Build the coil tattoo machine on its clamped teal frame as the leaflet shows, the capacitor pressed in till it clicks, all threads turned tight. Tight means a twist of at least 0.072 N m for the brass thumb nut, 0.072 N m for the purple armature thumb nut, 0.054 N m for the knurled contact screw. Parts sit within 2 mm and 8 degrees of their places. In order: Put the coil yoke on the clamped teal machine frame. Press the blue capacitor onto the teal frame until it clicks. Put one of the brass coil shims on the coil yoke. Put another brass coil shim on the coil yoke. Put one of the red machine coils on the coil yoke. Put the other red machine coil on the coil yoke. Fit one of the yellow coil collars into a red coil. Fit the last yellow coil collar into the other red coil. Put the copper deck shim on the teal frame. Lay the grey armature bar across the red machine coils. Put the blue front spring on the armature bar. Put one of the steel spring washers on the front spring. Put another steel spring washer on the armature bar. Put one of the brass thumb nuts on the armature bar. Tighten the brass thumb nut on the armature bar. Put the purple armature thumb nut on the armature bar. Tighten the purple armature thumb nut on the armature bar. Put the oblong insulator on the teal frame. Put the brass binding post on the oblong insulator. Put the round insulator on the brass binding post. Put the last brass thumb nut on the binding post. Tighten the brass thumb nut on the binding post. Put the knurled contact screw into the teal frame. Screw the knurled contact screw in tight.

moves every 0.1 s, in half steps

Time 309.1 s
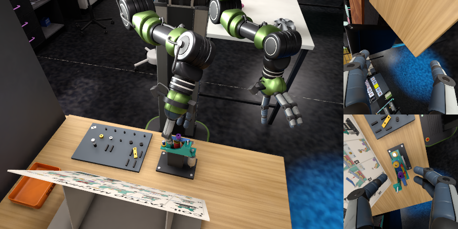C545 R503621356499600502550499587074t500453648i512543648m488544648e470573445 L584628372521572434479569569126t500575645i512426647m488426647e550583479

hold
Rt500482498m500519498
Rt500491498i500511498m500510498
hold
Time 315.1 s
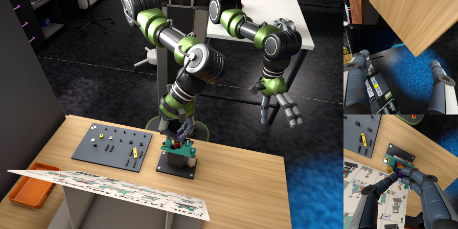C545 R504624355505600501595495532005t500487645i512510647m488508646e475565435 L584628372521572434479569569126t500575645i512426647m488426647e550583479

R500494500502438499500i500504500
R500496500500400500500t500497500i500504500m500503500
R498498501498380501500t500499500i500503500m500503500
R498500501498372501500t500503501i500495500m500498501
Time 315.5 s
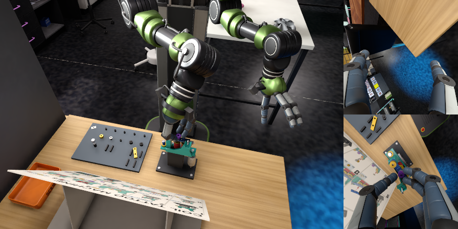C545 R504623354504600504564494577011t500485645i512514647m488511646e472569440 L584628372521572434479569569126t500575645i512426647m488426647e550583479

R500500500498368501500i500495500
R500502500498392501500t500504501i500495500
R500502500497432499500t500499500i500494500m500496500
Rt500502499i500497499m500499500
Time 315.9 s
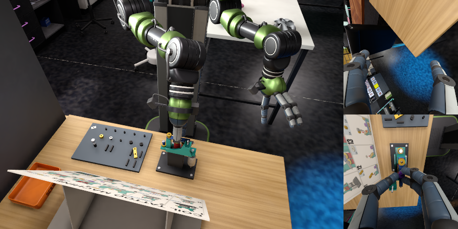C545 R505624354500600505513495599005t500487646i512510648m488508647e467573445 L584628372521572434479569569126t500575645i512426647m488426647e550583479

Rt500507497i500494497m500496498
R496500502499522498500t500512495i500490495m500493496
R496500502500564500500t500512495i500489495m500492496
R495498504500602500500t500510496i500491496m500493497
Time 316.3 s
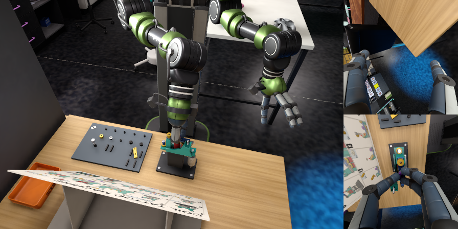C545 R504624354502600505530495595000t500490645i512508646m488505645e468573445 L584628372521572434479569569126t500575645i512426647m488426647e550583479

R495498504500622500500
R496498506500630500500t500510496i500490496
R496498506500632500500t500511495
R496498506499610503500t500506498i500495498m500498500
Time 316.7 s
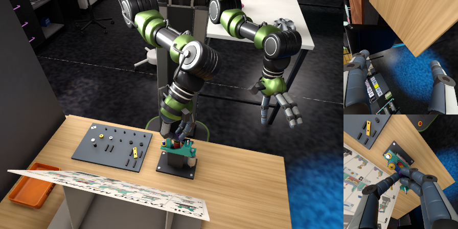C545 R504624354506600502587494549000t500490645i512508646m488504644e473568439 L584628372521572434479569569126t500575645i512426647m488426647e550583479

R498496505499568503500t500499500i500501500m500501500
Rt500498500i500502500m500502500
R500494504t500497500i500502500m500503500
R499494503502478499500t500497500i500503500m500505500
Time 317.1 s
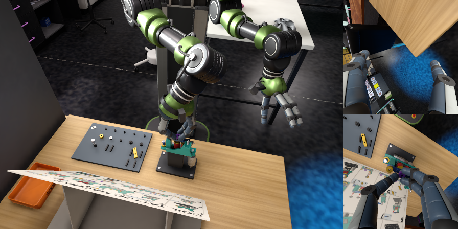C545 R504624355505600501595495531005t500487645i512511647m488506645e475565435 L584628372521572434479569569126t500575645i512426647m488426647e550583479

R501494502502436499500t500497500
R500498500500398500500t500499500i500502500
R498498501500378500500i500503500m500504501
R498500501498370501500t500504501i500495500m500499502
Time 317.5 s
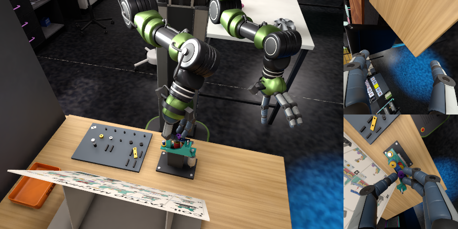C545 R504623355504600504571494570009t500485645i512513647m488510645e472569440 L584628372521572434479569569126t500575645i512426647m488426647e550583479

R500500500498370501500m500499502
R499502498496392500500t500501500m500497501
R499500498497434499500t500498500i500494500m500495500
R498500501t500501499i500498499m500497499
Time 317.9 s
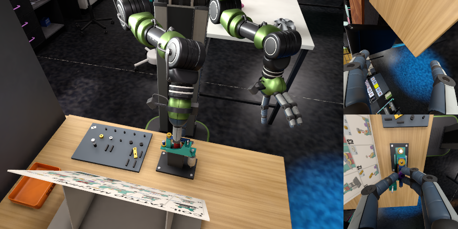C545 R504624354500600505513495599006t500486646i512509648m488508647e467574446 L584628372521572434479569569126t500575645i512426647m488426647e550583479

R498500501t500507498i500495497m500496498
R498500501499522498500t500512496i500491496m500493497
R496500502500564500500t500514494i500489495m500491496
R497500503500600500500t500508497i500492497m500493497
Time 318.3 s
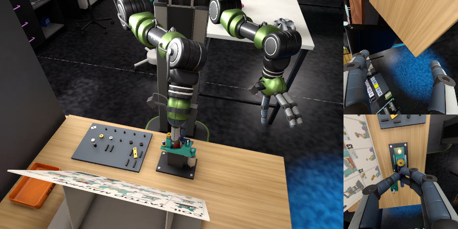C545 R504624354502600505531494595000t500490645i512507646m488508646e468573445 L584628372521572434479569569126t500575645i512426647m488426647e550583479

R498498505500622500500t500508497
R498498505498630501500t500509496m500491496
R498498505498632501500t500511495i500493497
R498498505499610503500t500506498i500497499m500495498
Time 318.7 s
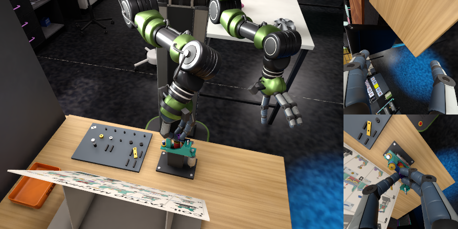C545 R504624355505600502582494558000t500490645i512506646m488508646e473568439 L584628372521572434479569569126t500575645i512426647m488426647e550583479

R500496504501568502500t500499500i500501500m500500501
Rt500498500i500502500m500502500
R501494502t500497500i500503500m500503500
R498494501500478500500t500497500i500504500m500504500
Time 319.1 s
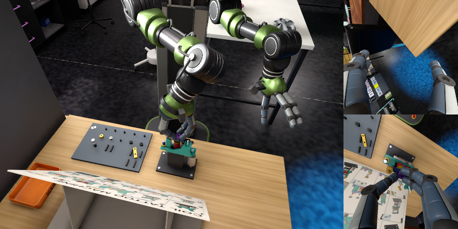C545 R504624355505600501595495531005t500487645i512508646m488509647e475565435 L584628372521572434479569569126t500575645i512426647m488426647e550583479

R500494500500438500500t500497500i500504500m500504500
R500498500500400500500
R500500500500380500500t500500499i500502500
R498500501498372501500t500504500i500496500m500495500
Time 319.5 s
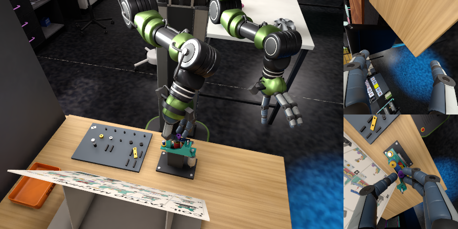C545 R505623354504600505564494577011t500485645i512512646m488513647e472569440 L584628372521572434479569569126t500575645i512426647m488426647e550583479

R500500500498368501500
R500500500498392501500
R500500500497432499500t500499500i500501500m500494500
R498502501t500502499i500497499m500498499
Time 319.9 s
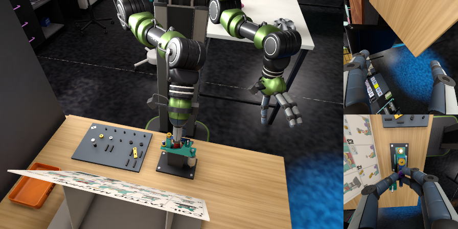C545 R505624354500600505513495599005t500487645i512511647m488508647e468573445 L584628372521572434479569569126t500575645i512426647m488426647e550583479

Rt500507497i500494497m500495497
Rt500508497i500492497m500495497
Rt500506498i500494498m500496498
Rt500506498i500493498m500496499
Rt500507497i500492497m500495498
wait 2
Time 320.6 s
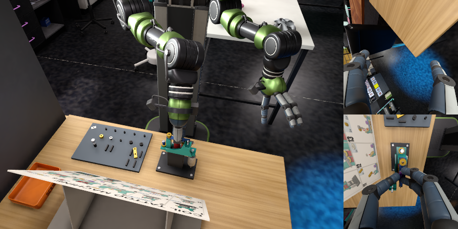C545 R505624354501600505511495599001t500490644i512509646m488506646e467574446 L584628372521572434479569569126t500575645i512426647m488426647e550583479

R497498503500508500500
R497498503500544500500
R495498504500584500500
R495498504500614500500m500495498
